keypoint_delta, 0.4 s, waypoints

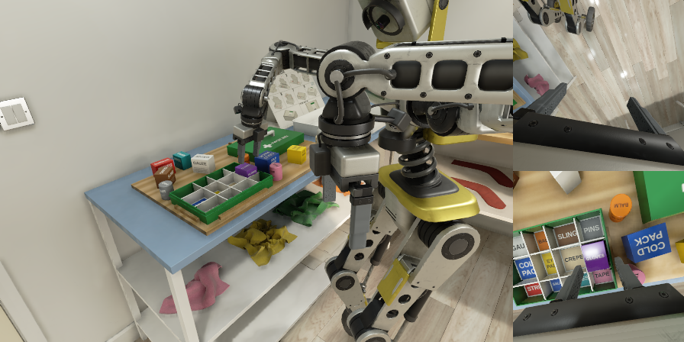R -60 405 940, -16 97 15, 70 0 72, 58. L 105 273 385, 0 100 0, 10 0 -100, 110. Base. Camera 519, -4 44 90, 100 9 0

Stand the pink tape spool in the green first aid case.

R561479530535507468535506468 L500500500 B500500500
